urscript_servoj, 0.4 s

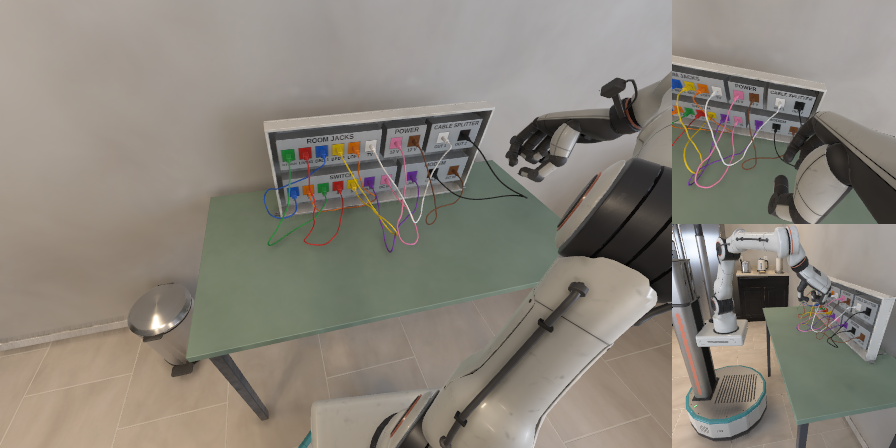R joints 52 22 70 11 96 -73, 551 -343 279, -2 41 -91, 100 -7 -5, 12, tips 24 43 155, 25 91 156, 9 61 105, -14 57 94, -30 55 85. Torso joints 390. Base. Camera 23 147 660, 71 -7 -70, -10 -100 0
servoj([0.9045, 0.3905, 1.2196, 0.1946, 1.6815, -1.2656])
rq_move(233)
set_thumb([0.024, 0.043, 0.155])
set_index([0.025, 0.091, 0.156])
set_middle([0.009, 0.061, 0.105])
set_ring([-0.014, 0.057, 0.094])
set_little([-0.030, 0.055, 0.085])
set_torso([0.390])
set_base([0.000, 0.000, 0.0000])

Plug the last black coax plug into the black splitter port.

halt
